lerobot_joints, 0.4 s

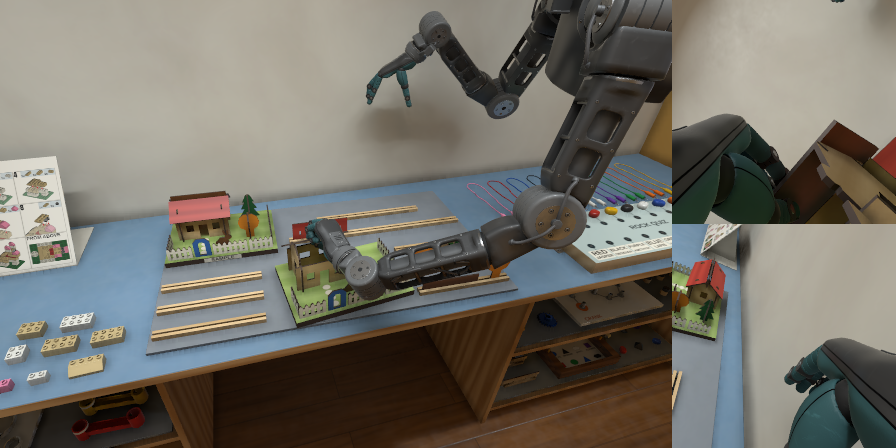R joints 11 19 -22 132 7 -101 30, 459 -160 356, 0 0 -100, 100 0 0, 96, tips 15 -12 123, 21 106 124, 4 106 125, -13 107 122. L joints 5 18 1 60 127 -54 -132, 564 264 128, 69 -41 -59, -34 54 -77, 0, tips 16 -40 124, 21 -55 125, 3 -54 123, -10 -40 67. Torso joints 604. Base. Camera 310 996 705, 21 -80 -57, -97 -26 0
{"right_j1.pos": 11.5, "right_j2.pos": 19.4, "right_j3.pos": -22.0, "right_j4.pos": 131.7, "right_j5.pos": 6.8, "right_j6.pos": -100.6, "right_j7.pos": 29.6, "right_grip.pos": 100, "right_thumb_x.pos": 14.9, "right_thumb_y.pos": -12.0, "right_thumb_z.pos": 123.1, "right_index_x.pos": 21.1, "right_index_y.pos": 105.6, "right_index_z.pos": 124.2, "right_middle_x.pos": 3.9, "right_middle_y.pos": 106.3, "right_middle_z.pos": 125.3, "right_ring_x.pos": -12.5, "right_ring_y.pos": 106.7, "right_ring_z.pos": 121.6, "left_j1.pos": 5.1, "left_j2.pos": 17.6, "left_j3.pos": 0.7, "left_j4.pos": 60.0, "left_j5.pos": 126.6, "left_j6.pos": -54.3, "left_j7.pos": -132.4, "left_grip.pos": 0, "left_thumb_x.pos": 15.6, "left_thumb_y.pos": -40.5, "left_thumb_z.pos": 124.0, "left_index_x.pos": 21.3, "left_index_y.pos": -54.9, "left_index_z.pos": 124.6, "left_middle_x.pos": 3.4, "left_middle_y.pos": -54.3, "left_middle_z.pos": 123.2, "left_ring_x.pos": -10.0, "left_ring_y.pos": -40.3, "left_ring_z.pos": 66.6, "t1.pos": 603.7, "forward.pos": 0.0, "left.pos": 0.0, "turn_left.pos": 0.0}

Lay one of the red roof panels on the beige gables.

{"right_j1.pos": 11.5, "right_j2.pos": 19.4, "right_j3.pos": -22.0, "right_j4.pos": 131.7, "right_j5.pos": 6.8, "right_j6.pos": -100.6, "right_j7.pos": 29.6, "right_grip.pos": 100, "right_thumb_x.pos": 14.9, "right_thumb_y.pos": -12.0, "right_thumb_z.pos": 123.1, "right_index_x.pos": 21.1, "right_index_y.pos": 105.6, "right_index_z.pos": 124.3, "right_middle_x.pos": 3.9, "right_middle_y.pos": 106.3, "right_middle_z.pos": 125.3, "right_ring_x.pos": -12.6, "right_ring_y.pos": 106.7, "right_ring_z.pos": 121.6, "left_j1.pos": 5.1, "left_j2.pos": 17.6, "left_j3.pos": 0.8, "left_j4.pos": 59.7, "left_j5.pos": 126.6, "left_j6.pos": -54.5, "left_j7.pos": -132.6, "left_grip.pos": 7, "left_thumb_x.pos": 15.5, "left_thumb_y.pos": -35.4, "left_thumb_z.pos": 124.1, "left_index_x.pos": 21.5, "left_index_y.pos": -59.5, "left_index_z.pos": 124.9, "left_middle_x.pos": 2.8, "left_middle_y.pos": -58.9, "left_middle_z.pos": 123.5, "left_ring_x.pos": -9.8, "left_ring_y.pos": -40.0, "left_ring_z.pos": 66.2, "t1.pos": 603.7, "forward.pos": 0.2, "left.pos": 0.1, "turn_left.pos": 0.0}
